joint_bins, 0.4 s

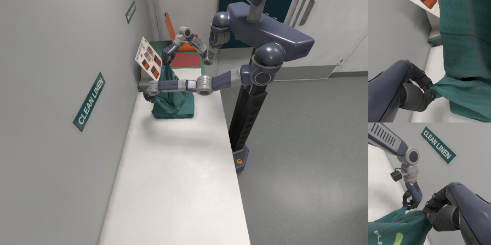R joints 90 36 -55 126 68 -84 -17, 414 -294 392, 32 13 -94, 87 36 34, 0, tips 15 53 119, 22 55 125, 3 56 125, -13 51 122, -28 53 110. L joints -36 66 25 15 11 -55 -59, 576 -220 191, 1 -5 -100, -26 96 -5, 0, tips 15 -44 122, 18 -60 126, 4 -59 125, -13 -52 122, -28 -54 109. Torso joints 743. Base. Camera 626 716 1030, -17 -60 -78, -94 34 -5

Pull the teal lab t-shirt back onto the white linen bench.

128 129 131 130 129 129 132 0 128 128 128 128 128 128 128 128 128 128 128 128 128 128 128 118 102 131 192 130 103 142 0 128 128 128 128 128 128 128 128 128 128 128 128 128 128 128 128 128 128 128
